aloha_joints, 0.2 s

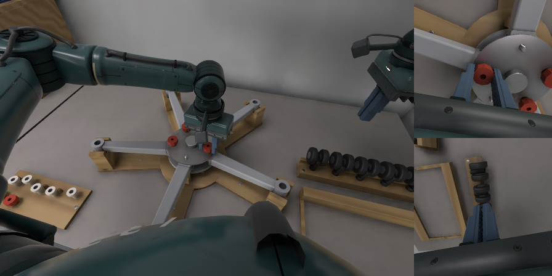R joints 102 44 -97 86 -80 93 -54, 516 -244 235, -2 1 -100, 100 9 -2, 3. L joints 89 32 -100 104 86 -80 64, 430 103 107, 0 0 -100, 15 99 0, 27. Torso joints 406. Base. Head 15 49. Camera 105 20 530, 63 17 -76, 26 -97 0
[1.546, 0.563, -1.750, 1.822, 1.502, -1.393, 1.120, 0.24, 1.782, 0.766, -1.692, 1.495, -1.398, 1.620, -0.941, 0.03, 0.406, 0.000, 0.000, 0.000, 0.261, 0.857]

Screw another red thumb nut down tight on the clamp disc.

[1.556, 0.563, -1.759, 1.818, 1.517, -1.388, 0.581, 0.15, 1.785, 0.765, -1.691, 1.494, -1.397, 1.622, -0.940, 0.06, 0.405, 0.000, 0.000, 0.000, 0.260, 0.857]
